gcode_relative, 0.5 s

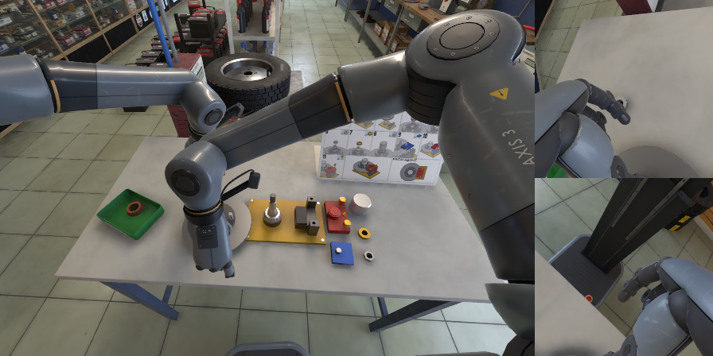R 331 81 1014, 33 3 -94, -94 -5 -34, 41, tips 17 7 123, 27 86 124, 6 43 74, -13 40 67. L 585 139 1014, -24 -19 -95, -64 -70 30, 41, tips 17 -7 124, 27 -85 125, 6 -44 75, -13 -40 67. Head -2 49. Camera 128 -3 1480, 66 -2 -75, -4 -100 0

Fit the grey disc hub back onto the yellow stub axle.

T1 G91 G1 X0.0 Y0.0 Z0.0 A0.0 B0.0 C0.0 S41.3
T2 G91 G1 X15.8 Y-22.1 Z-20.7 A-3.3 B1.3 C-52.8 S41.4
